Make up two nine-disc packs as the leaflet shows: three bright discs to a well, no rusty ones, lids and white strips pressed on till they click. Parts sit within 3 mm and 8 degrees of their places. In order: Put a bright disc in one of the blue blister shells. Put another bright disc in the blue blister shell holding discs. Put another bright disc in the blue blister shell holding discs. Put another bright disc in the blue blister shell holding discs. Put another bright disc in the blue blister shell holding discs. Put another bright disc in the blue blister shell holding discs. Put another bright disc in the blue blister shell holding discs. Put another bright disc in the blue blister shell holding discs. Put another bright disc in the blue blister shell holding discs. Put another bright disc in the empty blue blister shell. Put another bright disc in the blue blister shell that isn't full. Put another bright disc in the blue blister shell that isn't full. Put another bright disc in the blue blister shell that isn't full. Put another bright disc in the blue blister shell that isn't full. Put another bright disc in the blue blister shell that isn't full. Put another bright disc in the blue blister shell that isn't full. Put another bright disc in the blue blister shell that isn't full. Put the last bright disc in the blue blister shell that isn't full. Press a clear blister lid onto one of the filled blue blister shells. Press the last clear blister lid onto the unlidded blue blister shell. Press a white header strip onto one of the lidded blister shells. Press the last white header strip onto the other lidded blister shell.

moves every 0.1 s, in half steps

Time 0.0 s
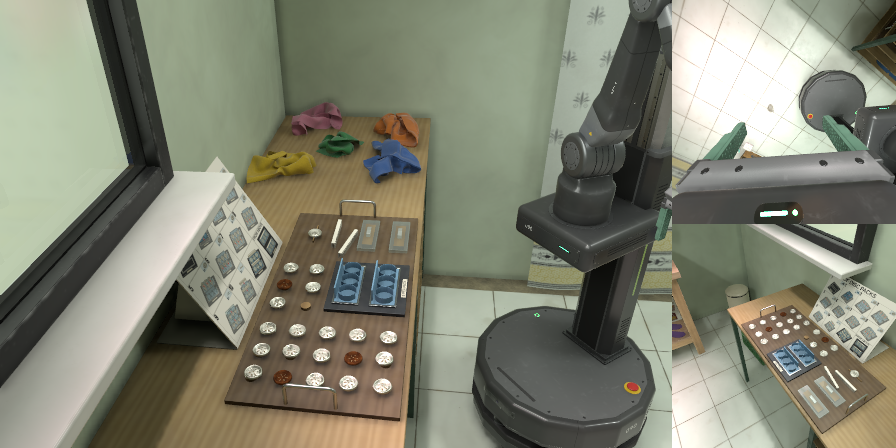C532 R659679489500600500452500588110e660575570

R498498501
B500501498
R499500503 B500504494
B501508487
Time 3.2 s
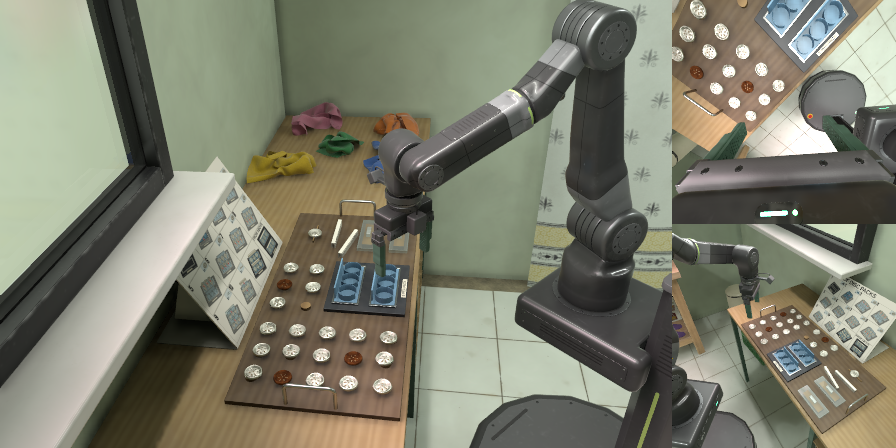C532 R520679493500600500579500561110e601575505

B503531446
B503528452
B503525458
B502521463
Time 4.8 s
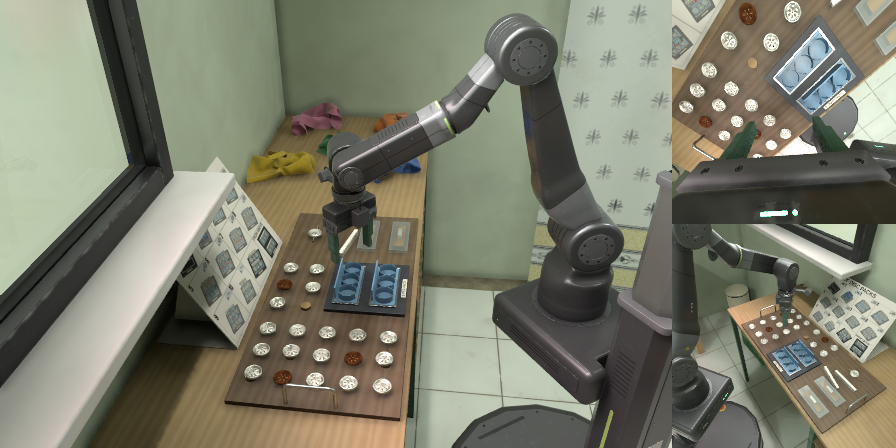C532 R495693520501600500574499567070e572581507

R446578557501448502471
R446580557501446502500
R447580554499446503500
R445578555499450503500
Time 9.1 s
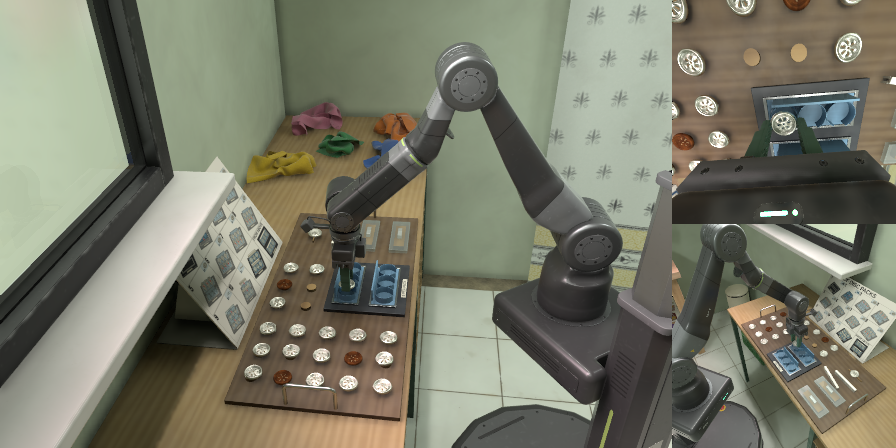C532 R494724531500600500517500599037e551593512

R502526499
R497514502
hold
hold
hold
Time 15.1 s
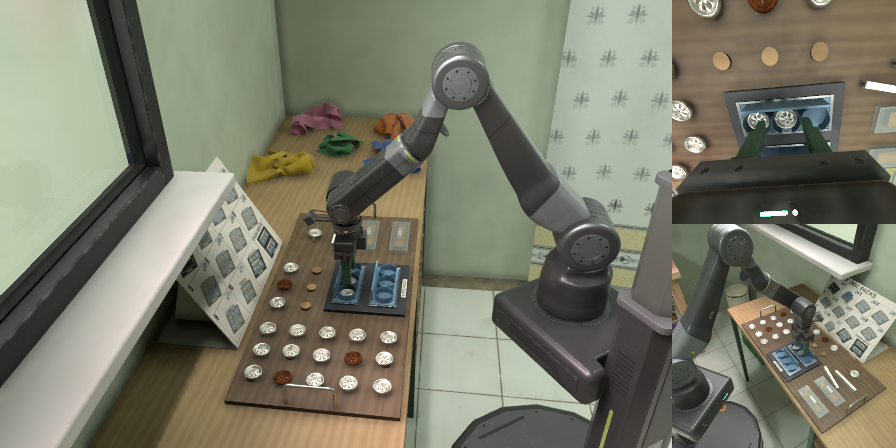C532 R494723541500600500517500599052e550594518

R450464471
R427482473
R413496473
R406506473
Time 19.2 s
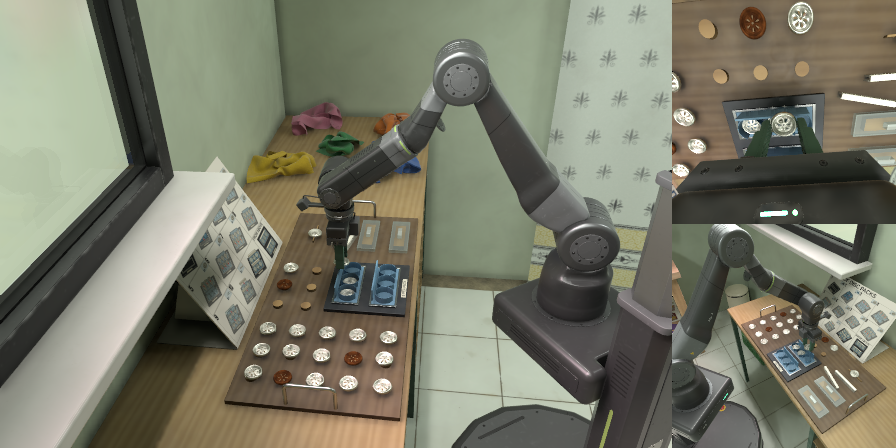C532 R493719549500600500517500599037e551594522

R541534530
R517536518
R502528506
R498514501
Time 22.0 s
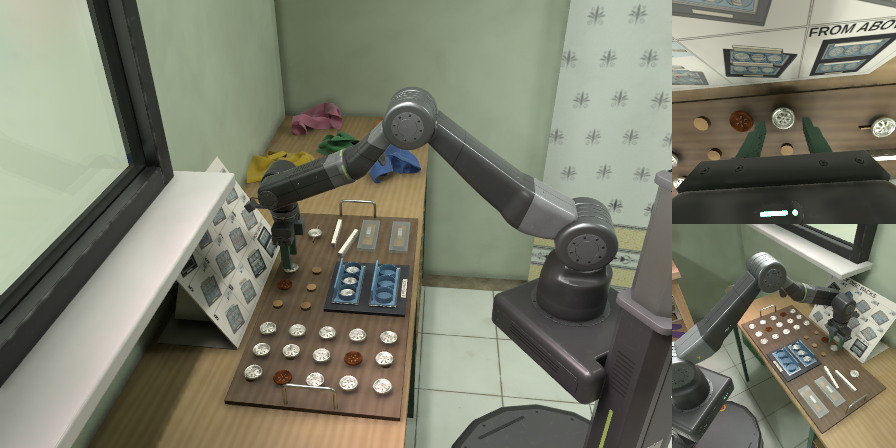C532 R457726563500600500517500599052e529619530

hold
hold
R502514499
R502528499
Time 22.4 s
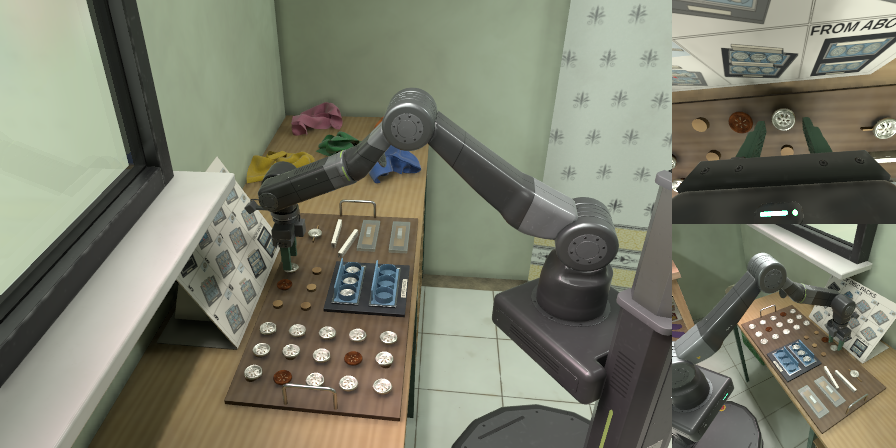C532 R458729563500600500517500599052e529620530

R502528499
R503516501
R503506501
hold
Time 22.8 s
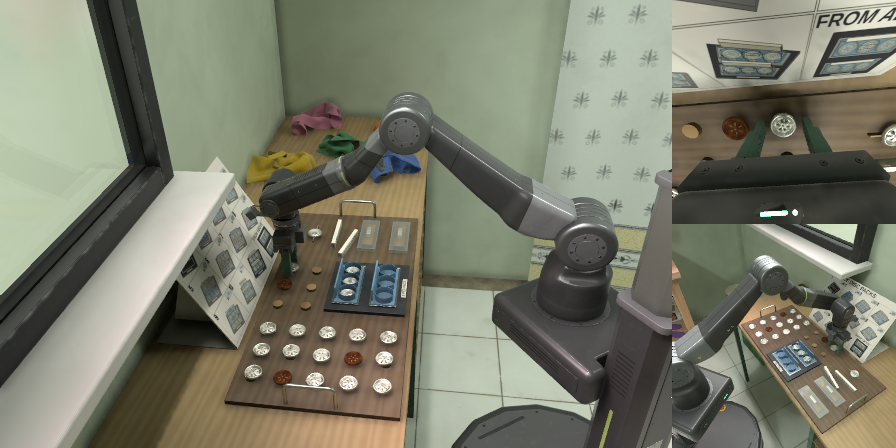C532 R458732563500600500517500599052e527622530

R502498499
R502498499501500502483
hold
hold
hold
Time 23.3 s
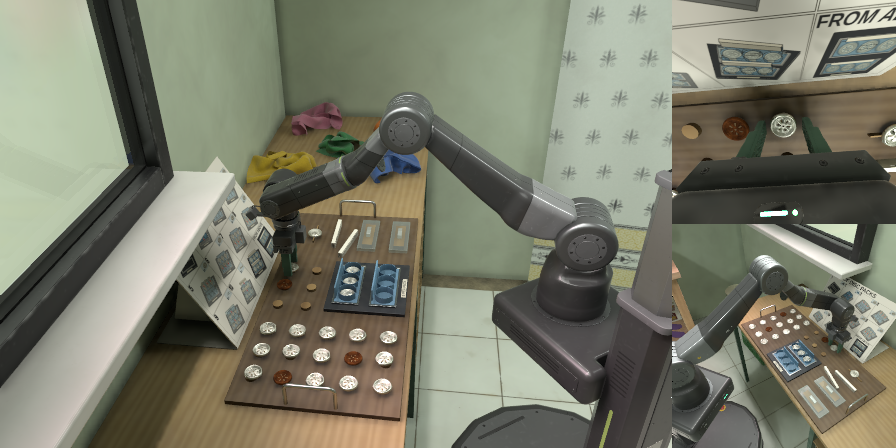C532 R457732563500600500517500599040e527622530

hold
hold
R507486496
R514468488
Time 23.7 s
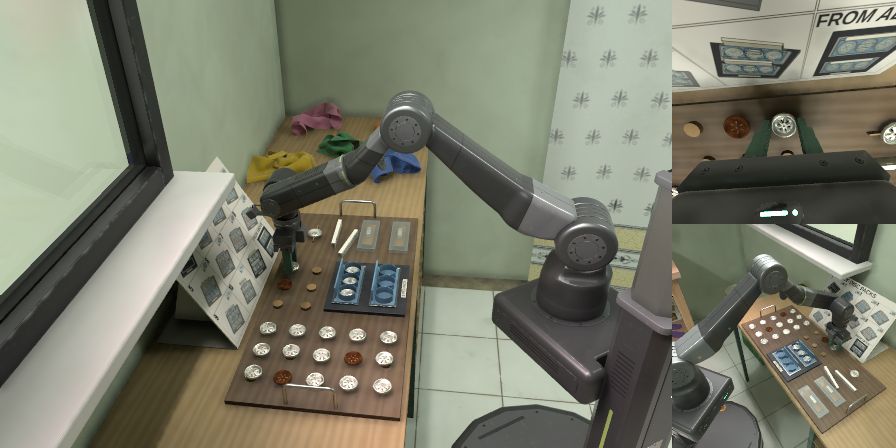C532 R458731563500600500517500599038e528621530

R531458475
R552460459
R569464445
R578468437
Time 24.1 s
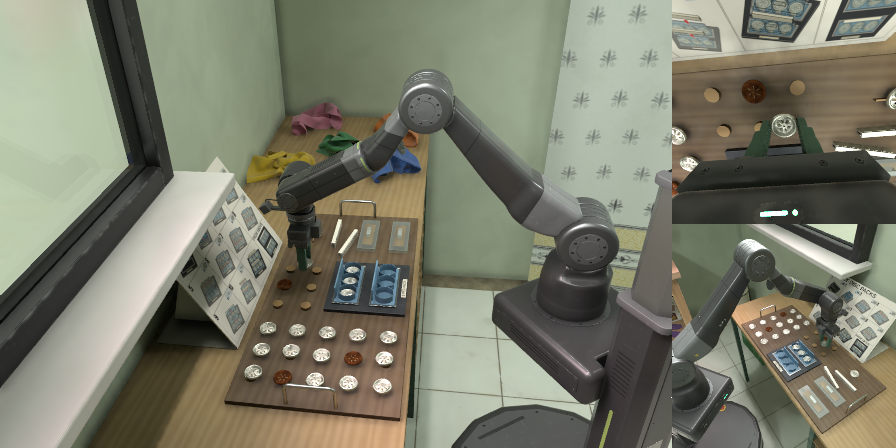C532 R470723553499600500517500599038e536609525

R583472433
R585476432499500498500
R580484433
R574494437
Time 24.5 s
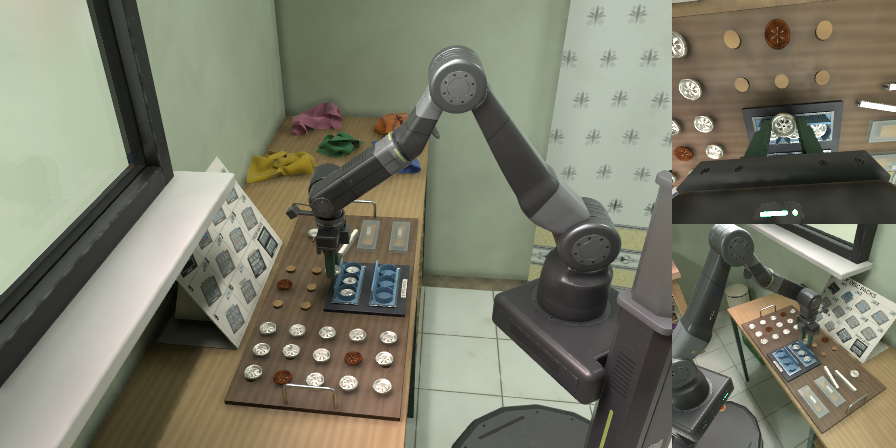C532 R487719539500600500517500599038e548596517

R559510447
R540526462
R522534479
R506532491
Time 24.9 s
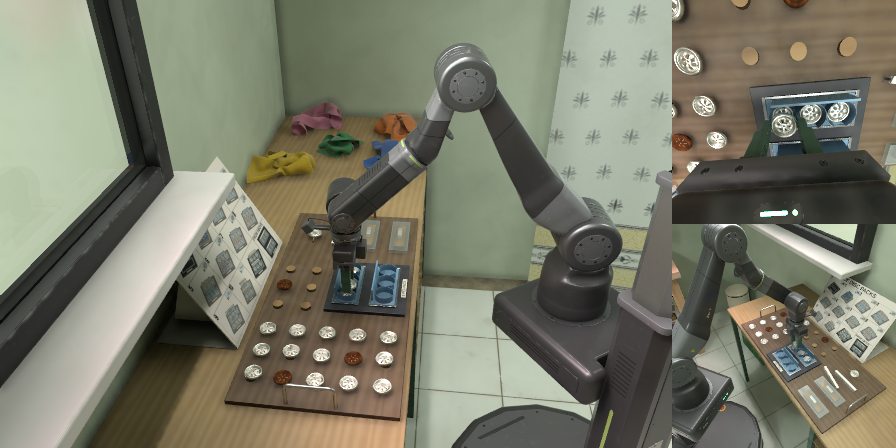C532 R494724531500600500517500599038e550594513

R497522499
hold
hold
R503498501
hold
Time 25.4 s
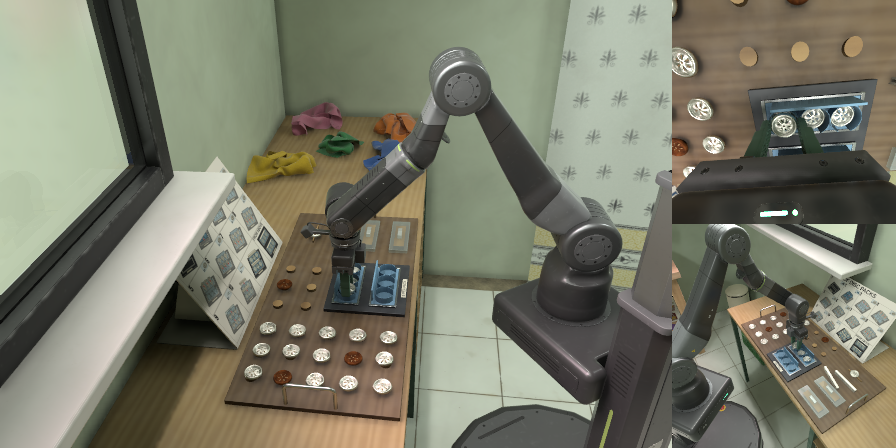C532 R493726532500600500517500599038e548595513

hold
R502500499500500500514
hold
hold
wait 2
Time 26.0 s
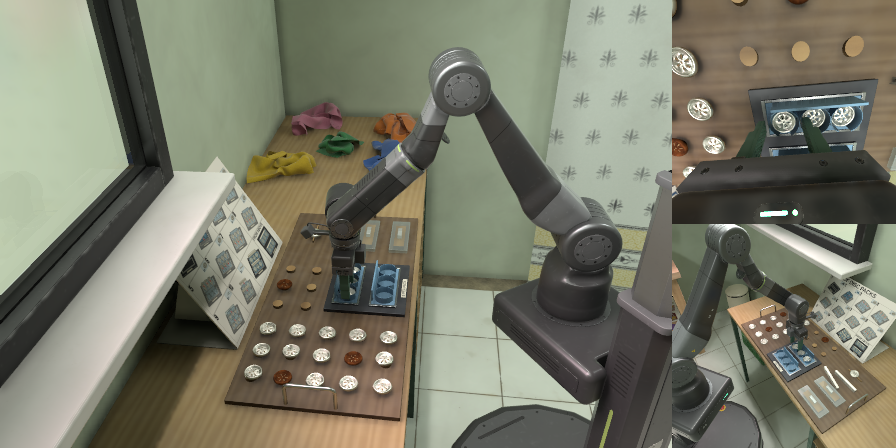C532 R493727531500600500517500599052e548596513

hold
R502494503
R500478512
R499464524
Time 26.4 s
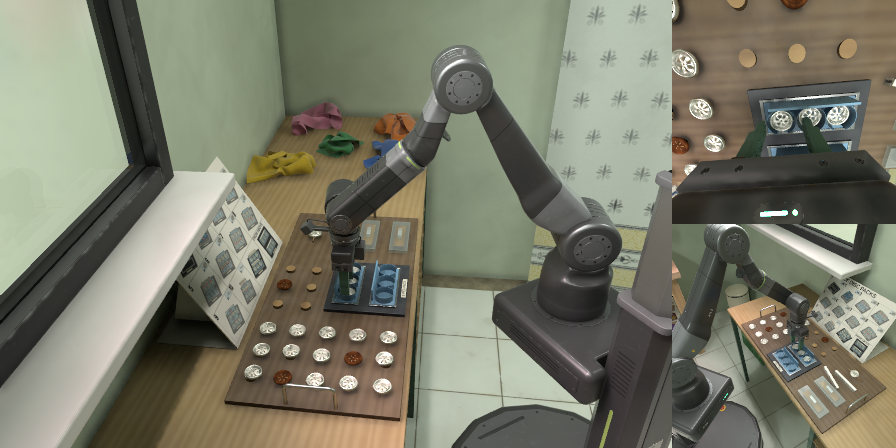C532 R493724533500600500517500599052e549595513

R492466550
R485474575
R478486594
R473492604
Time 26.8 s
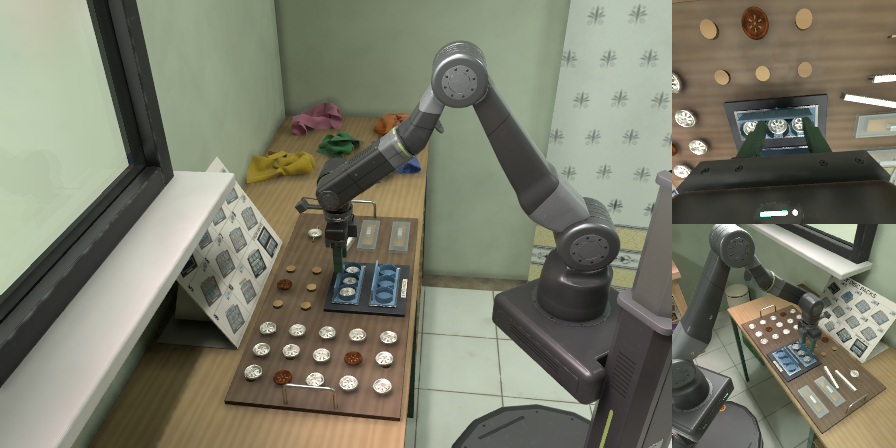C532 R489719550500600500517500599052e550595521

R468498607
R468500607
R468504607
R468506607501500502500
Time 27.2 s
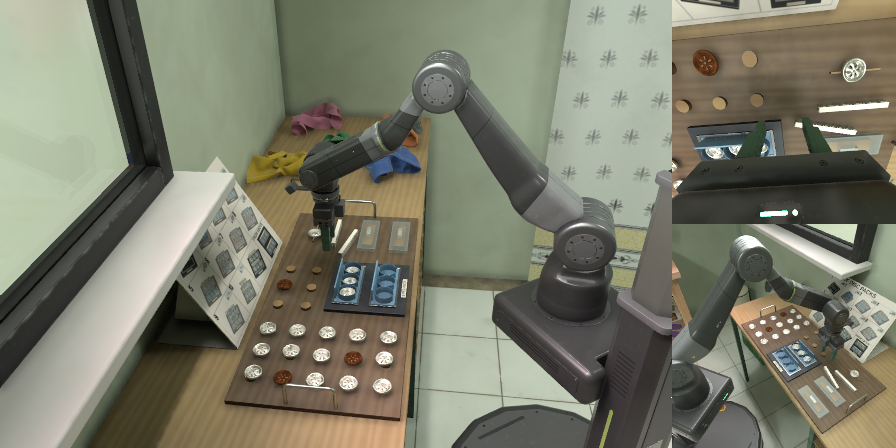C532 R482720574500600499517500599052e544603533

R467508606
R468510605
R470512596
R474516584
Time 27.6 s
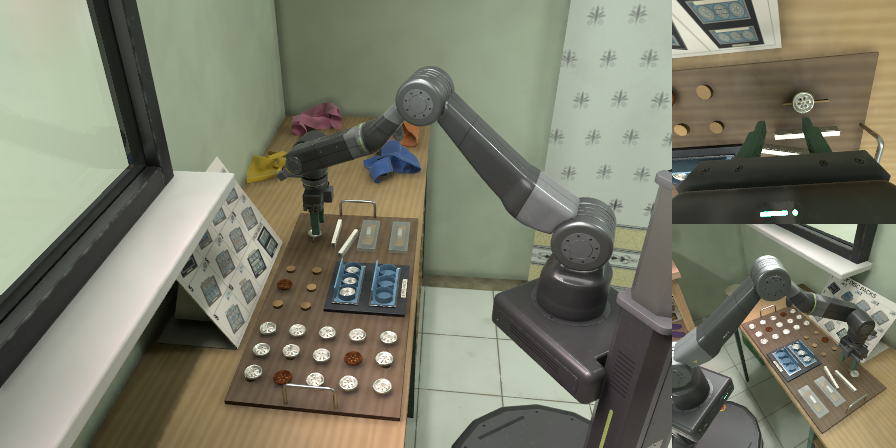C532 R474722596500600499517501599052e538614546

R482522560
R491524537
R497514517
hold
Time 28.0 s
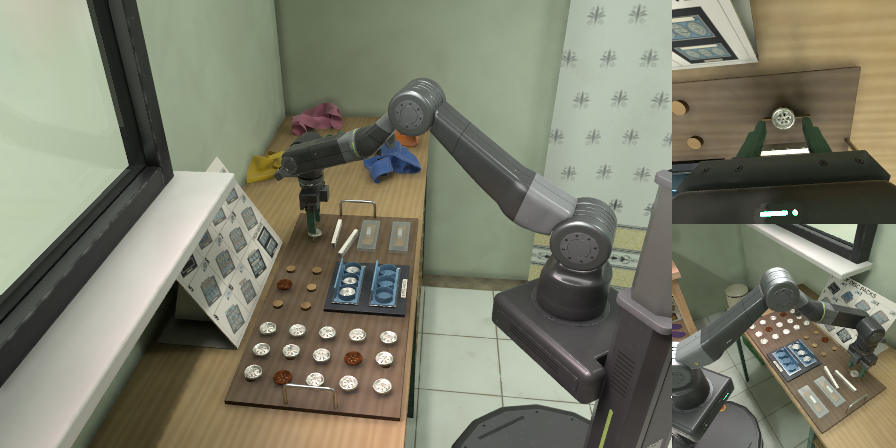C532 R472727603500600500517500599052e535622552

hold
hold
R502512499
R502526499
R503528498
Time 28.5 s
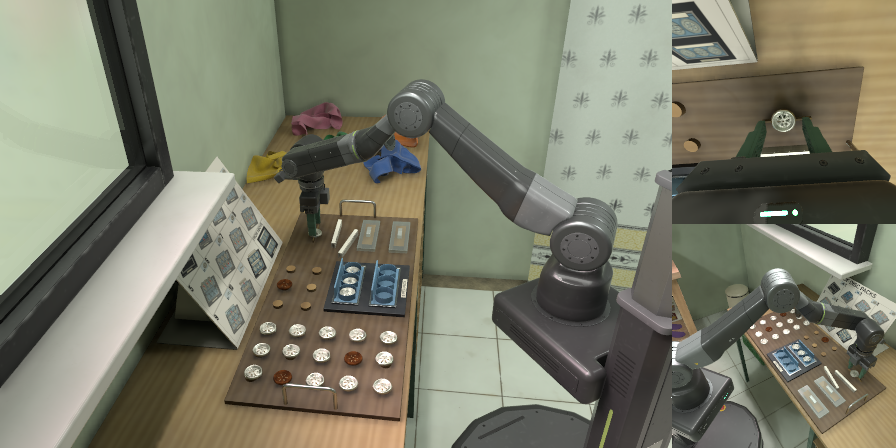C532 R472730603500600500517500599052e534624552

R503518498
hold
hold
R502498499500500500484
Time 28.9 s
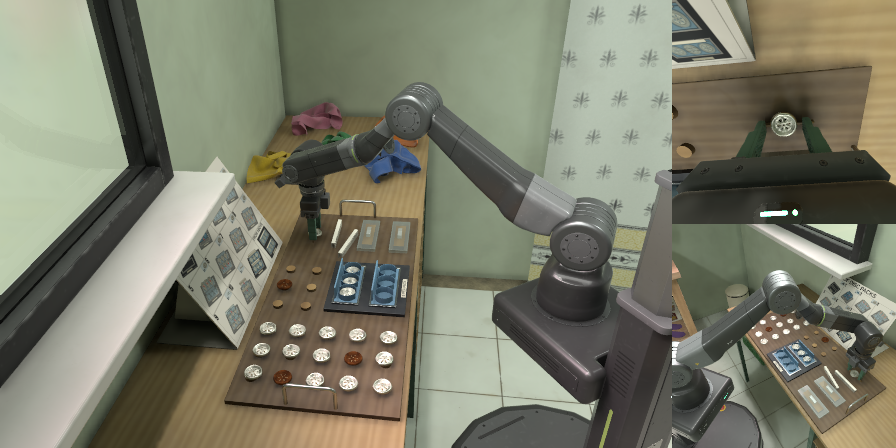C532 R472732602500600500517500599052e534625552

hold
hold
hold
hold
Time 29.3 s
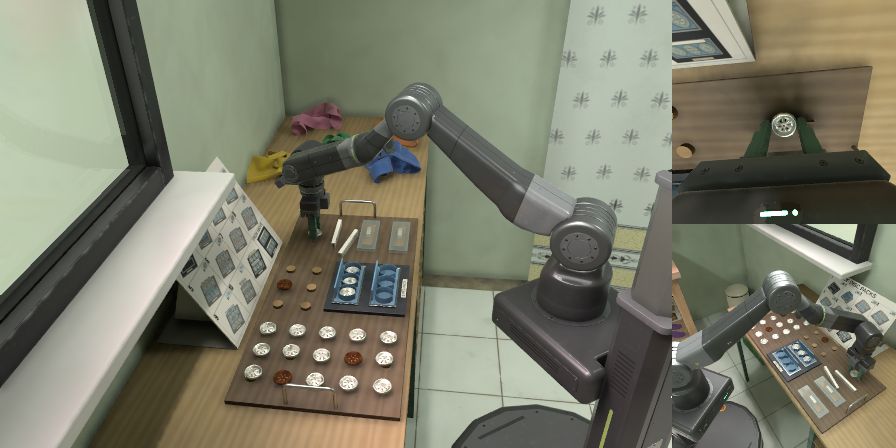C532 R472732602500600500517500599038e534625552

hold
R502494499
R506478491
R515464478
R527460454
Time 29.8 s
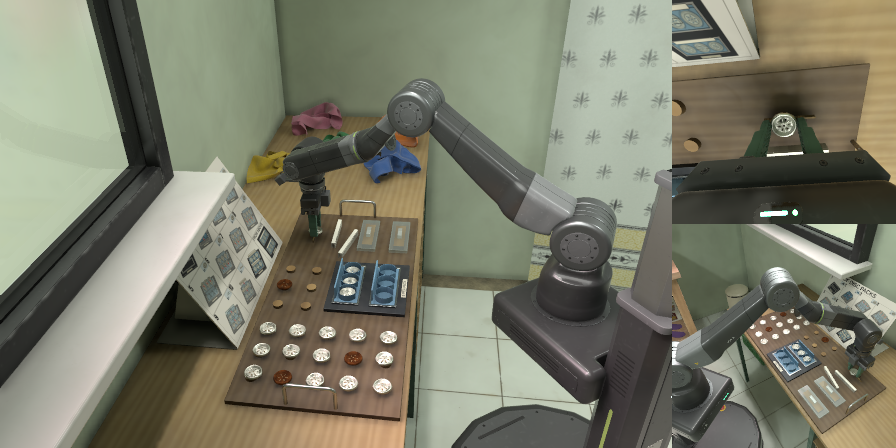C532 R473728600500600500517500599038e535621551

R538466430
R547472414
R553476405
R554480400
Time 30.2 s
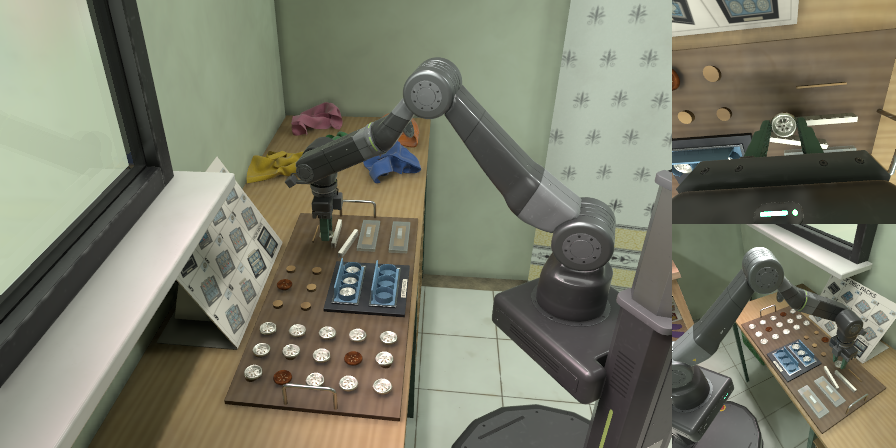C532 R482723583500600500517500599038e542607540

R553484398
R551488399
R548490399
R542496400
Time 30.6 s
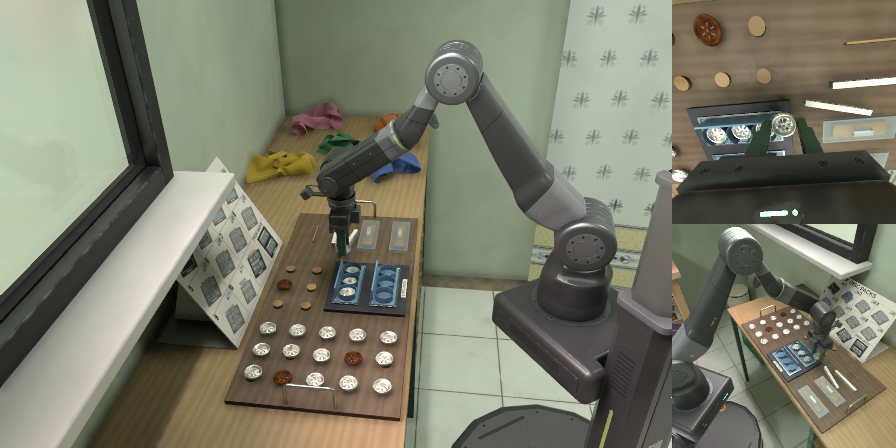C532 R493720561500600500517500599038e550596528

R533504409
R515516425
R500524442
R491526465
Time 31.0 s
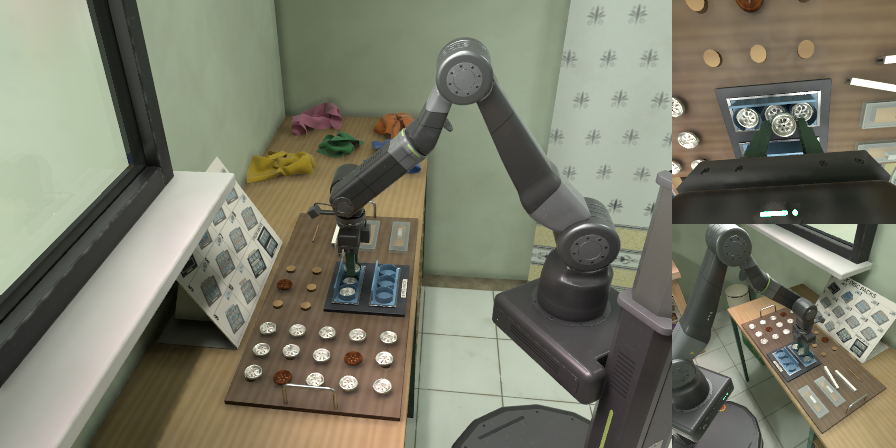C532 R497723545500600500517500599038e551594520

R492522484
R495514496
R500504500
hold
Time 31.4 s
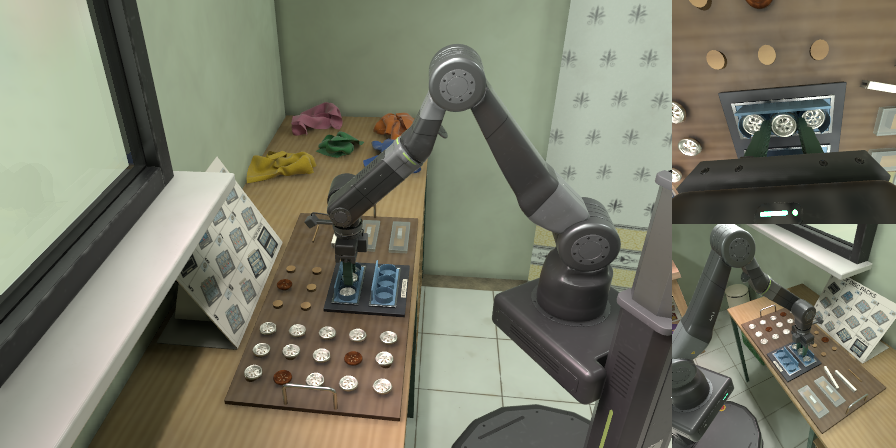C532 R495727543500600500517500599038e548596519

hold
R502498499500500500514
hold
hold
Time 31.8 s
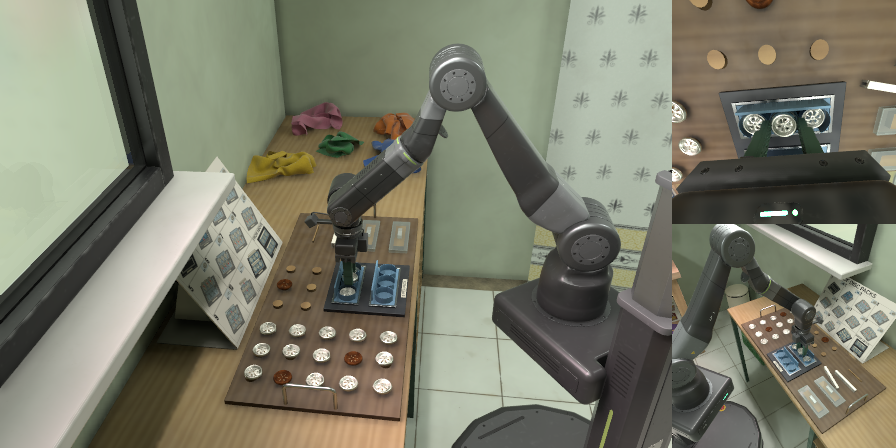C532 R495726542500600500517500599048e548596519

hold
R502496499
R496478491
R487460480
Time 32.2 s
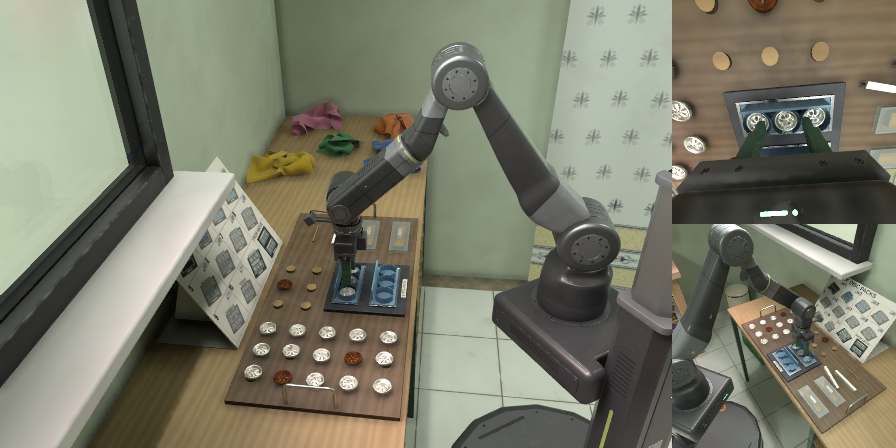C532 R494723541500600500517500599052e549595518

R469460463
R450470449
R433484441
R421494437
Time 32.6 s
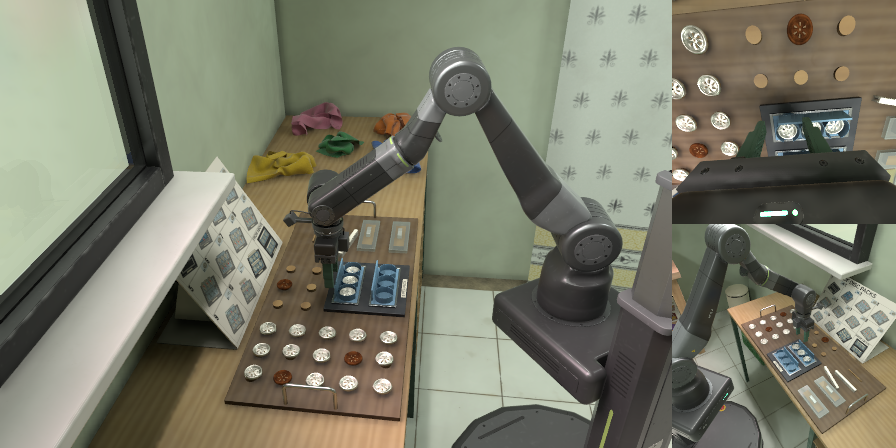C532 R482718530500600500517500599052e548595513

R415502436
R412506436
R411510437
R412512438
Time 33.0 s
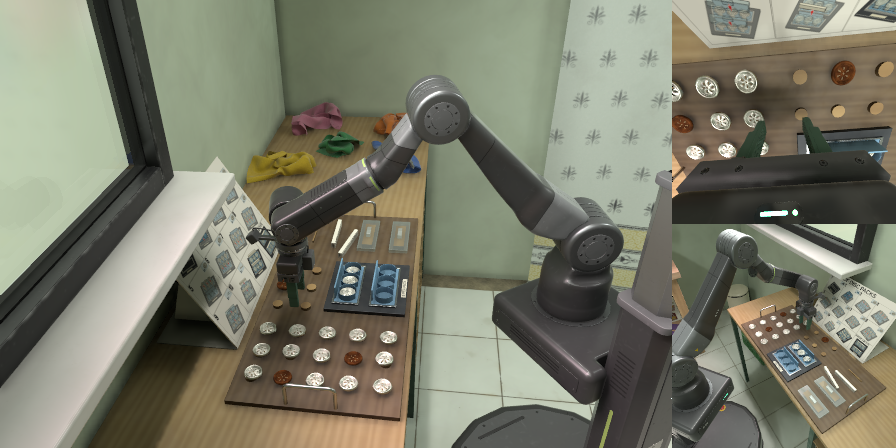C532 R462720516501600500517500599052e538605505

R419516443
R431520450
R451524465
R471524478499500503500
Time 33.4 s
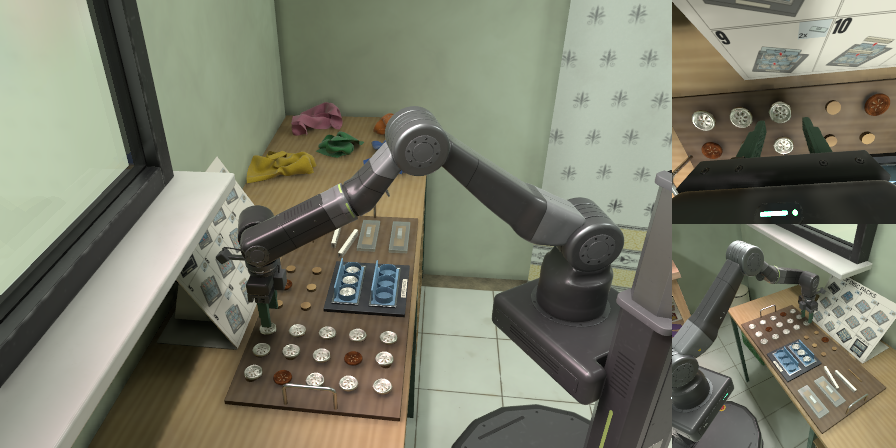C532 R449725507501600500517500599052e528617500

R489514491
R499504498
hold
hold
R500498500
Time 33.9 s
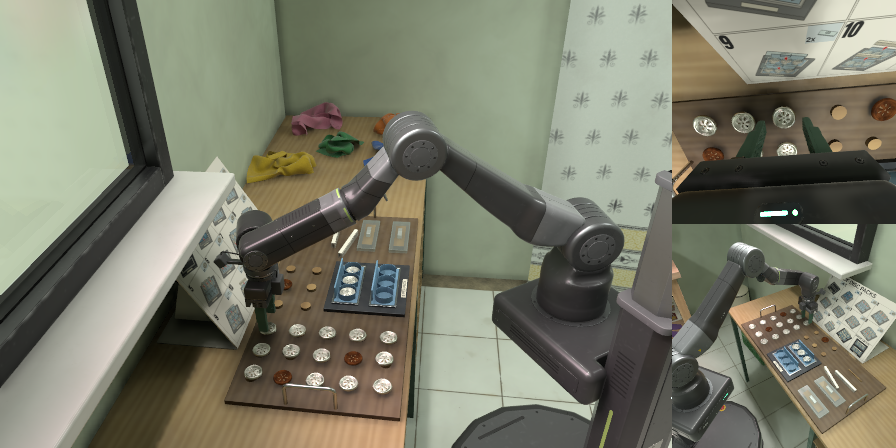C532 R448726506500600500517500599052e527619499

hold
R503508501
R503522501
R501528502
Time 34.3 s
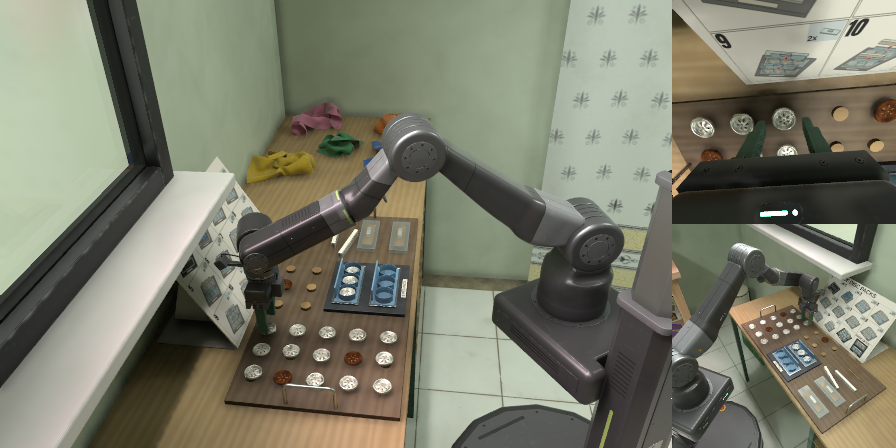C532 R448729506500600500517500599052e526620499

R500522500
R503512501
hold
hold
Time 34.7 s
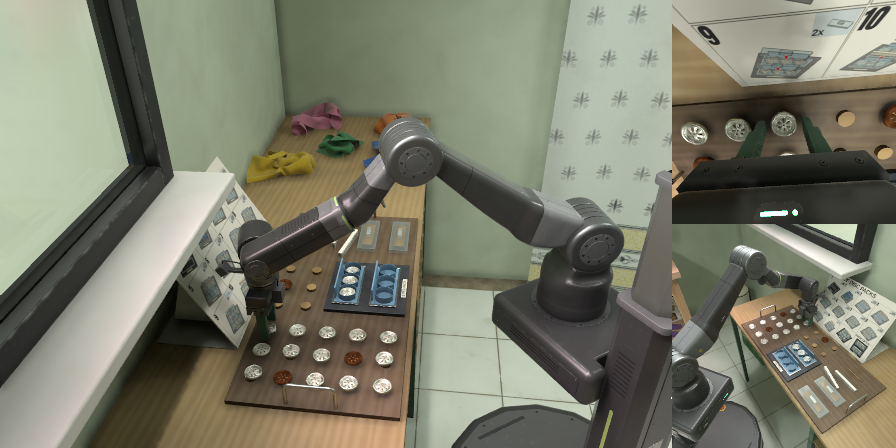C532 R448732506500600500517500599052e525622499

hold
R502498499500500500483
hold
hold
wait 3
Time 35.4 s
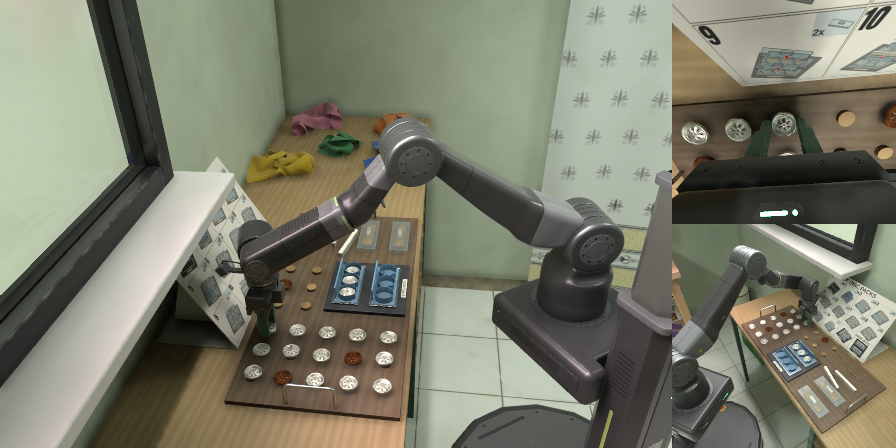C532 R448732506500600500517500599037e525622499

R506486506
R515466512
R535452527
R562456548
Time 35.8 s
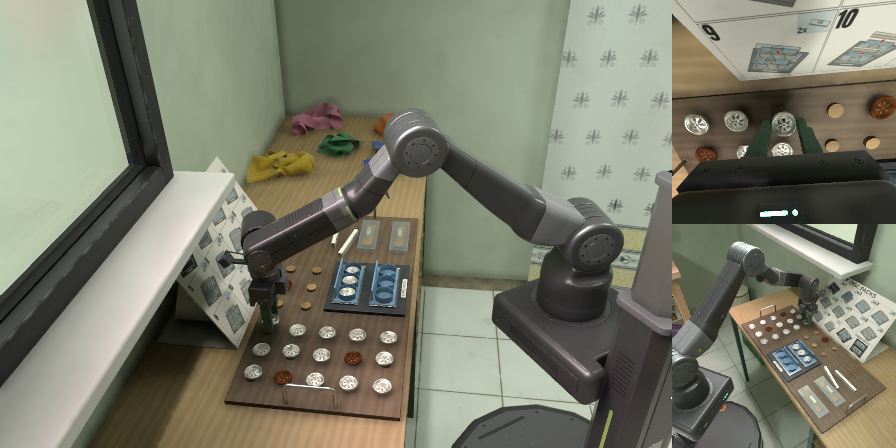C532 R451726509500600500517500599037e529617501

R579464563
R587472567
R588476569
R588480572
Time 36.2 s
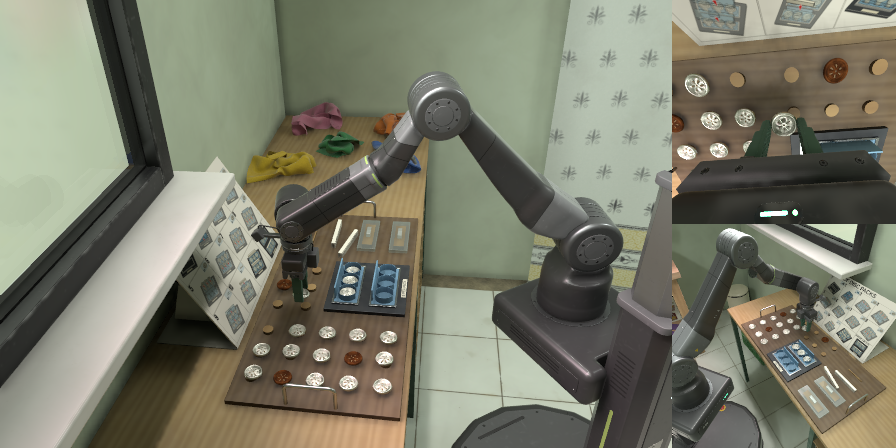C532 R469720523499600500517500599037e540603508

R588484572
R588488572
R584494574
R582502578
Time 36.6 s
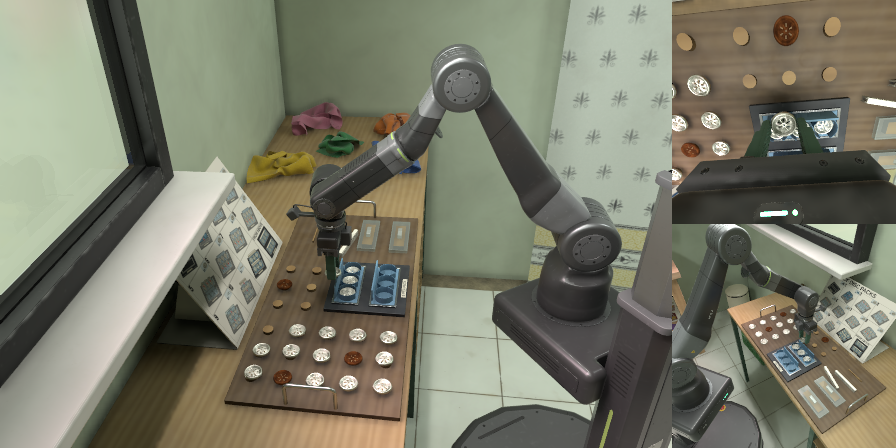C532 R488718539499600500517500599037e550594516

R567516573
R545532561
R521538543
R505532526
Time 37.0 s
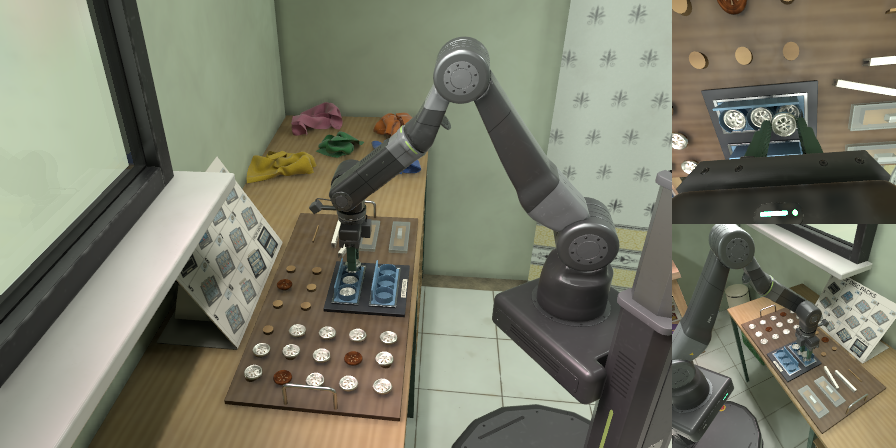C532 R498724552500600499517501599037e551595524

R496518512
R499508503
R502500499
hold
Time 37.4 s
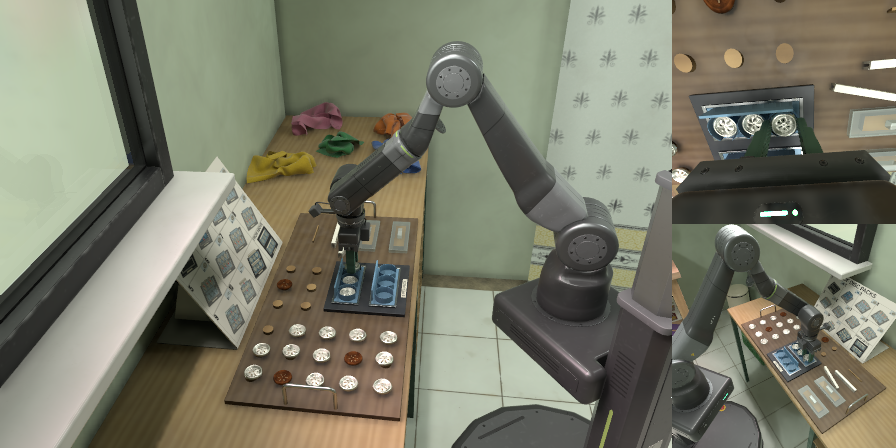C532 R497727554500600500517500599037e549596525

hold
R502498499500500500515
hold
hold
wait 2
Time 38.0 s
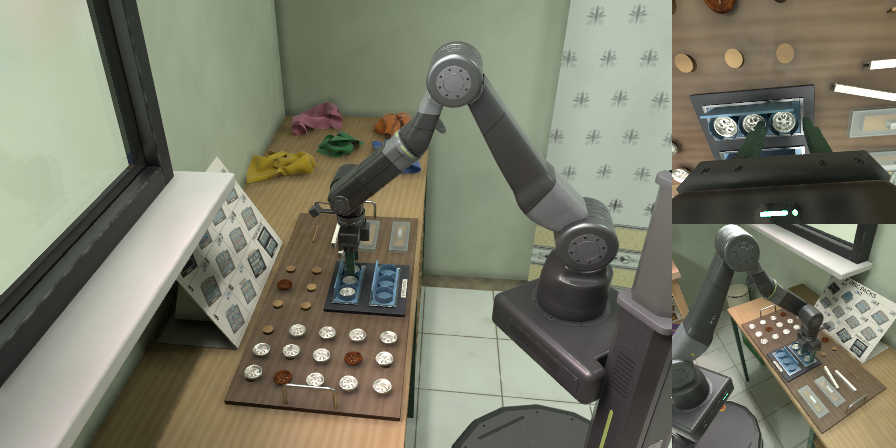C532 R497726554500600500517500599052e549596525

hold
R499490496
R497474488
R487464470
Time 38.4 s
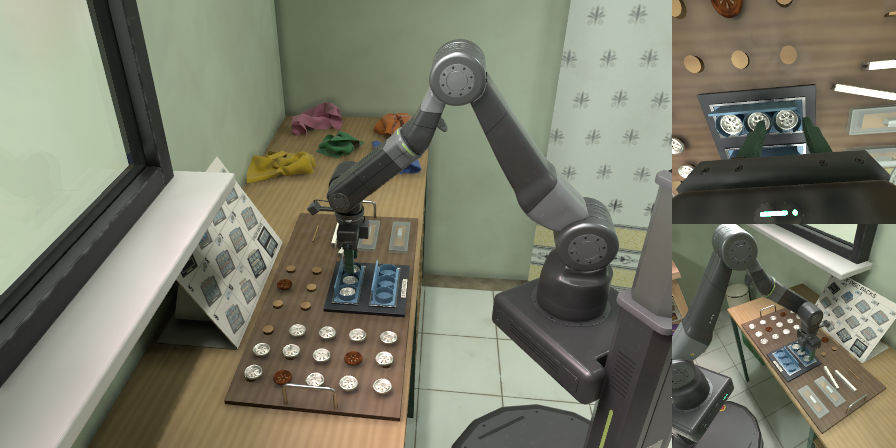C532 R496723552500600500517500599052e550595524

R473468451
R459478434
R447486423
R439492418
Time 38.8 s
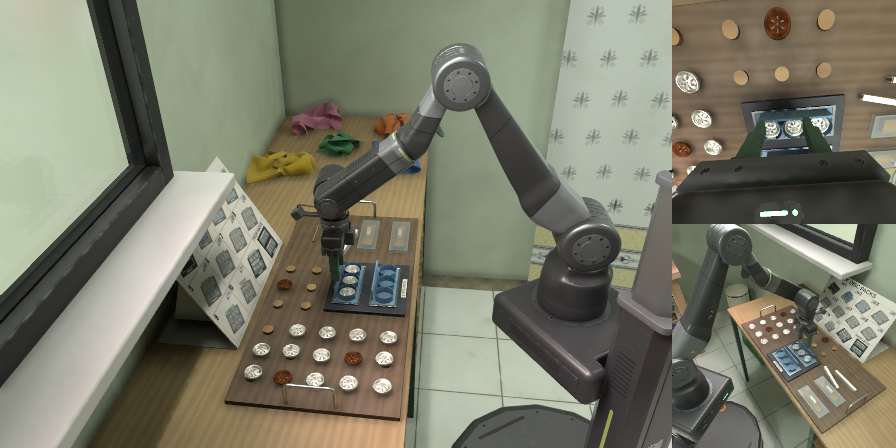C532 R486719537500600500517500599052e549595516

R432496415
R431500414
R431502414
R430504415
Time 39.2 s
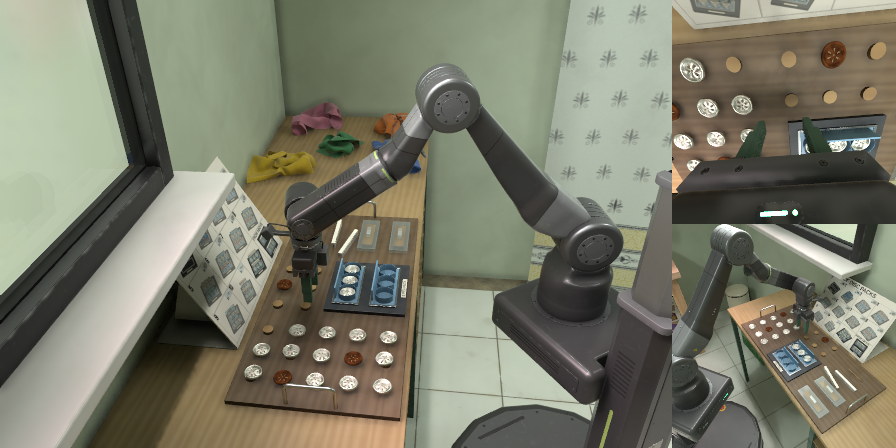C532 R471719519500600500517500599052e542601507

R428506413
R430506415
R432508418
R438510424
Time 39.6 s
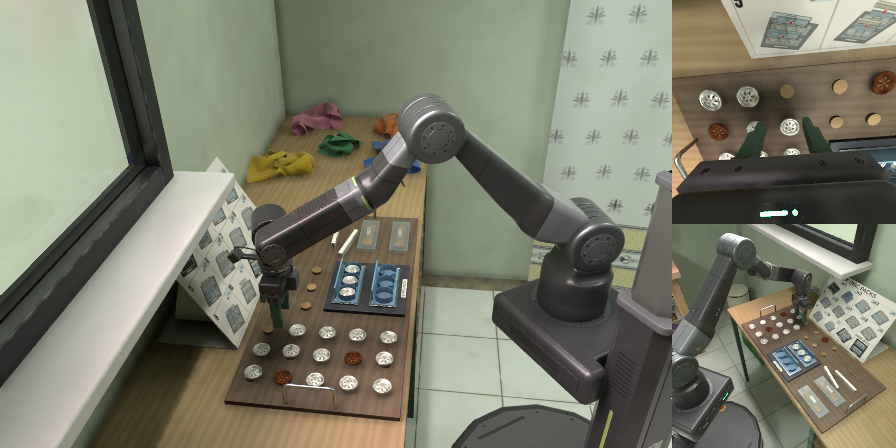C532 R455721500500600500517500599052e534611497

R445514431
R455518446
R470524465
R484520479
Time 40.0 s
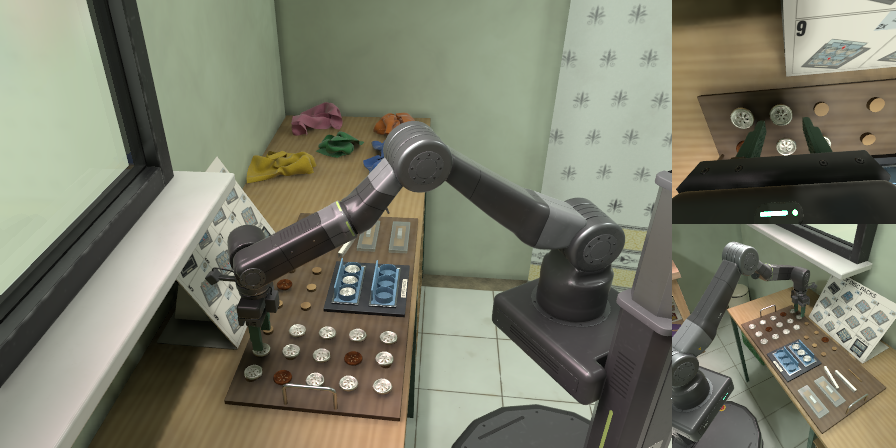C532 R446726490500600500517500599052e528621491

R495510492
hold
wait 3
R502498503
hold
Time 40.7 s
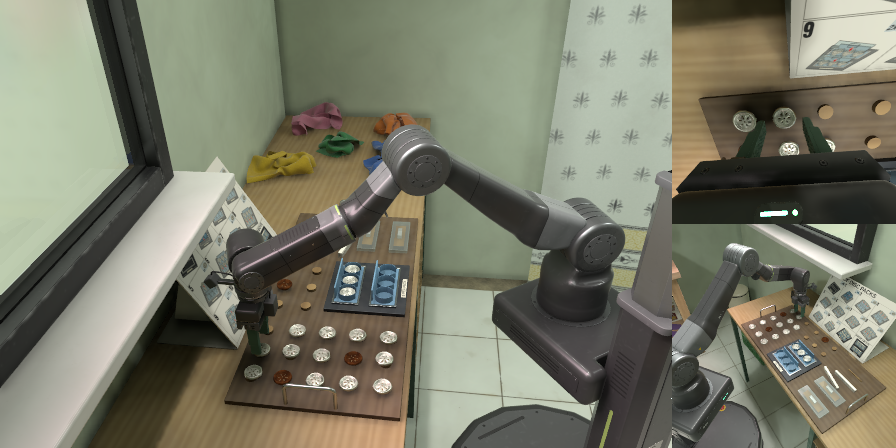C532 R446726489500600500517500599052e527622490

hold
hold
R501514502
R501528502
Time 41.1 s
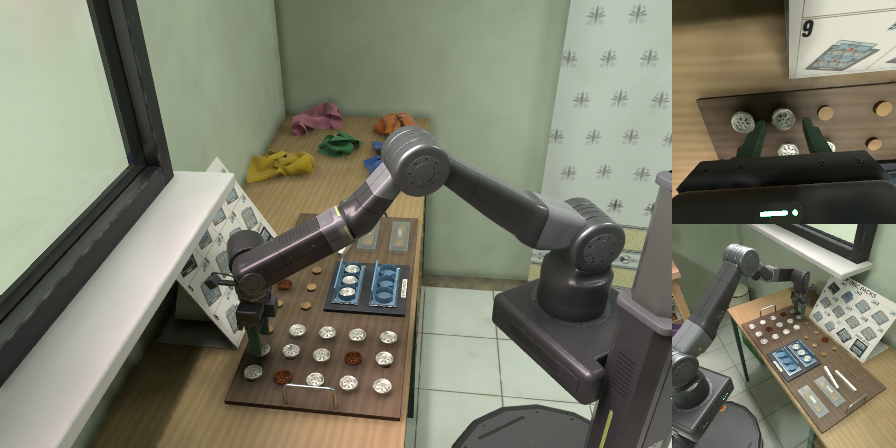C532 R446729490500600500517500599052e526623490

R500528500
R502518499
R503508501
hold
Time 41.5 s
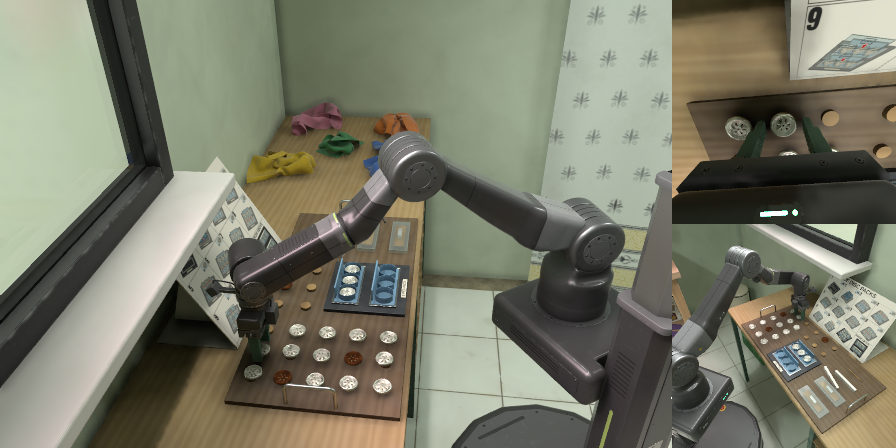C532 R446732490500600500517500599052e525625490

hold
R502498499500500500483
hold
hold
R501498502
